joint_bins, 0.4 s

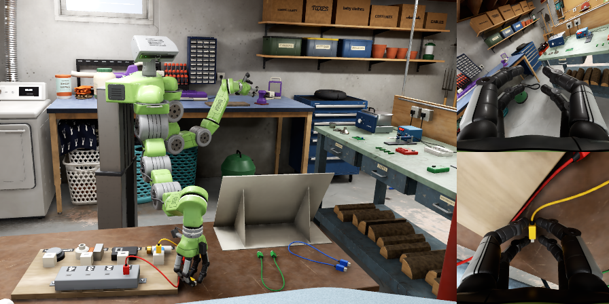R joints 65 24 36 54 64 -153 -52, 296 -673 18, -1 1 -100, 63 77 0, 9, tips 19 -13 147, 18 12 147, -18 17 149, -18 -12 147. L joints 40 5 77 69 139 81 -133, 495 641 458, 54 84 -10, 71 -52 -48, 29, tips 18 23 147, 18 -23 146, -18 -23 146, -18 23 146. Torso joints 640. Base. Camera 414 -1797 726, -2 97 -26, 100 3 4

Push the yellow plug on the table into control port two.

132 115 126 151 124 144 115 0 128 134 128 128 125 129 128 118 127 128 131 128 128 128 128 128 128 128 128 59 128 128 128 128 128 128 128 128 128 128 128 128 128 128 128 128
